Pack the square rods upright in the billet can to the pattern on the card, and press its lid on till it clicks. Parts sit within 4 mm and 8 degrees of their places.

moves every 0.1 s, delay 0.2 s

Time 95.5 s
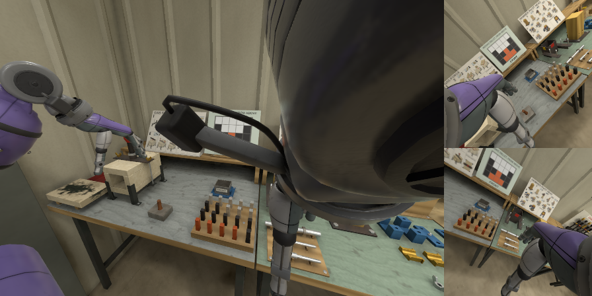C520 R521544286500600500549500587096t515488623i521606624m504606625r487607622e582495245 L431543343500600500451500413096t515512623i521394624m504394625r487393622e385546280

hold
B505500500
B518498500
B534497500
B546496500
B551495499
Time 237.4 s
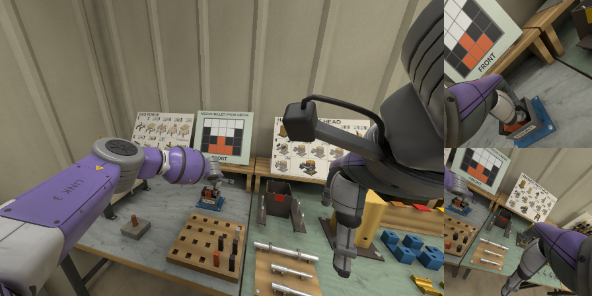C520 R540544291500600500549500587096t515488623i521606624m504606625r487607622e596502236 L492609399486598512478509403006t516467625i516438626m507455563r490456556e443535321

Li500497500
hold
Li500498500
L500498500
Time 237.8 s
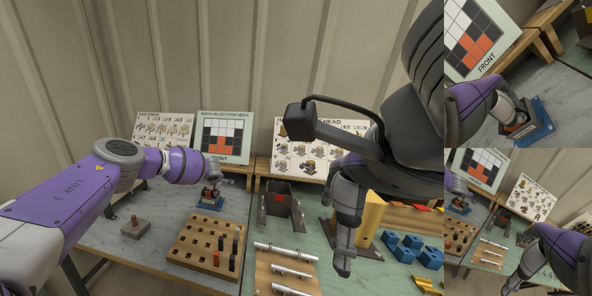C520 R540544291500600500549500587096t515488623i521606624m504606625r487607622e596502236 L492609399485598512478509403010t517470625i516436625m507455563r490456556e443535321

L500491500
L500483497t499503500i499496500m500501503r500501502
L501480482500500498500i499495500m500501506r500501505
L501484465499500497500t498502500i499498500r500501505
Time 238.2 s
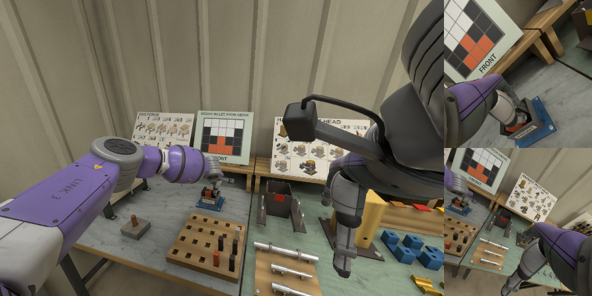C520 R540544291500600500549500587096t515488623i521606624m504606625r487607622e596502236 L492606399486598512478509403011t517471625i516434625m507456563r490457556e441533321

L502491451498500497500i500502500m500500506r500501505
L502497446498501497500m500500502r500501504e470496491
L502501444498501497500m500500502r500502504
L502501443498500497500m500500502
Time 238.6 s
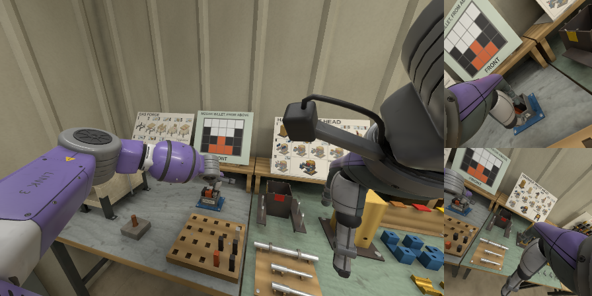C520 R540544291500600500549500587096t515488623i521606624m504606625r487607622e596502236 L493601381490599511478508403013t515473625i515433625m507457570r490458563e430529318

L503501443497500498500r500501502
L503500443497500498500m500500502
L503500442497500497500m500500502
L502501443498501497500e491505496
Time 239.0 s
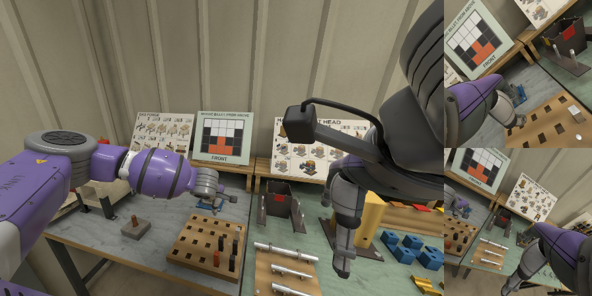C520 R540544291500600500549500587096t515488623i521606624m504606625r487607622e596503236 L494602357494599509478507403013t515473625i515433625m507457572r490460566e422529315

L502502442498501497500
L503503446497500497500
L502509459497500498500
L502515473498501498500
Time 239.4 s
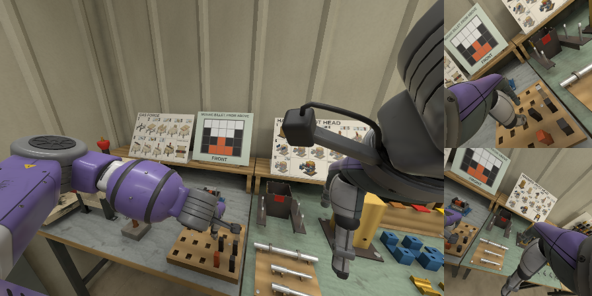C520 R540545291500600500549500587096t515488623i521606624m504606625r487607622e596503236 L496603334499600506478506403013t515473625i515434625m507457574r490460566e419531314

L500518487
L500518495499500499500t500497500i500502500
L500513500t500495500i500504500
L500507501t500495500i500504500
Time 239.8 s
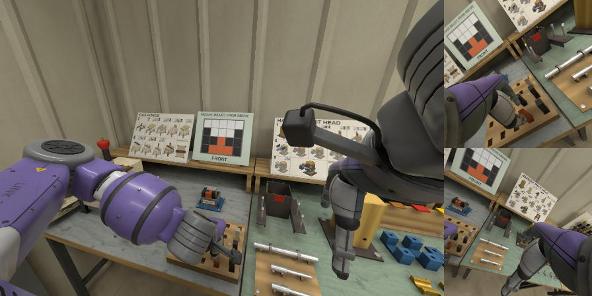C520 R540545291500600500549500587096t515488623i521606624m504606625r487607622e596503236 L496609327501600505477505403012t515472625i515434625m507457574r490460566e421534315

Lt500495500i500505500
Lt499495500i500505500
Lt499495500i500505500
Lt500495499i501504499
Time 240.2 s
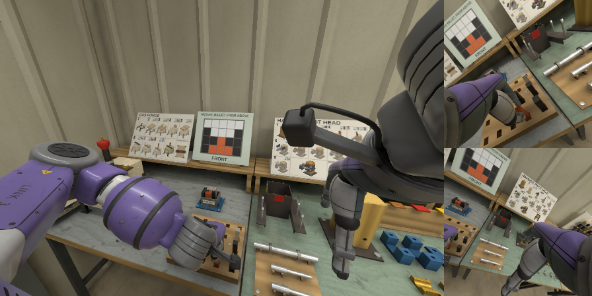C520 R540545291500600500549500587096t515488623i521606624m504606625r487607622e596503236 L496611327501600504477504403004t515467625i515439626m507457574r490460566e421535315

L500498500t502485494i503514494m500500498r500500498
L500491500t503475489i504524489m500500497r500500497
L500480500t504473488i505527488m500500497
L501468500m500500497r500500497
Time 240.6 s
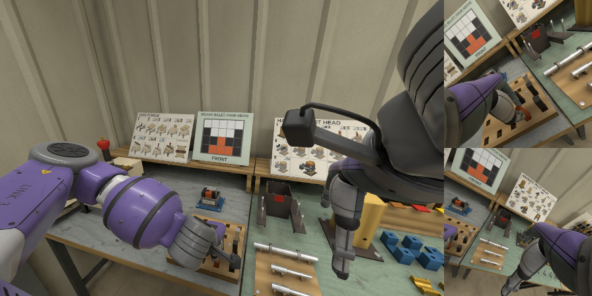C520 R540545291500600500549500587096t515488623i521606624m504606625r487607622e596503236 L496610327501600504477504403001t515465624i519441625m507457572r490460564e421534315

L501460502i500526487m500500497r500500497
L499459512500500501500i504526488m500500497
L498464525501500502500m500500497r500500497
L498478538501499502500
